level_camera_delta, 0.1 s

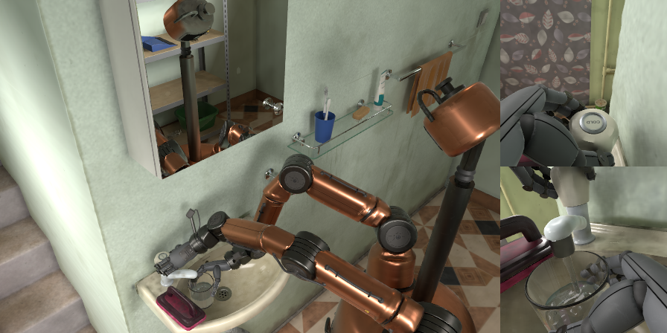R -155 1097 892, -36 50 -79, -91 1 42, 68, tips 12 0 105, 17 80 105, 3 80 105, -11 78 102. L -264 982 907, -66 67 35, 47 0 88, 44, tips 12 -10 104, 18 -68 105, 3 -67 105, -11 -61 102. Camera 1980, 0 57 82, 100 0 0

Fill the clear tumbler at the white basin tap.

R500499500500500500485t503544492i500477500m501486499r500493500 L499499499501499500485t510457484i499525494m500514496r500504499
